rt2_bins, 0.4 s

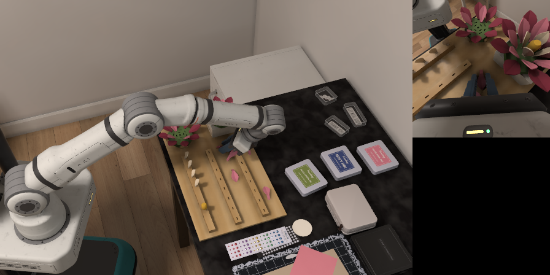R 588 264 25, -60 16 -78, 25 97 0, 19. Base. Camera 642 -741 1258, -7 64 -76, 100 9 -2

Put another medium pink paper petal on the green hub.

0 121 127 174 135 116 136 216 128 128 128
